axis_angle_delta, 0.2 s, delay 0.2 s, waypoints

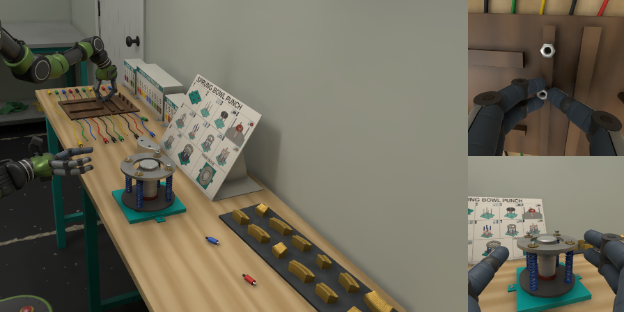R 331 -175 159, 95 -26 17, -28 -96 9, 86, tips 0 -52 146, 12 51 146, -12 51 147. L 597 603 28, -12 0 -99, 99 -1 -12, 2, tips 0 10 144, 12 -9 146, -12 -9 146. Base. Camera 54 -1386 783, 47 76 -44, 87 -49 9

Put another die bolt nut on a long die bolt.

right position: 0.0 0.0 0.0; rotation: 0.95 -0.29 0.10 0.1; gripper: 8.6; thumb: 0.0 0.0 0.0; index: 0.0 0.0 0.0; middle: 0.0 0.0 -0.1
left position: -1.3 -7.7 6.9; rotation: -0.01 -0.01 -1.00 5.6; gripper: 0.0; thumb: 0.0 -0.7 -0.3; index: 0.0 0.7 -0.3; middle: 0.0 0.6 -0.3
base: 0.0 0.1 0.0
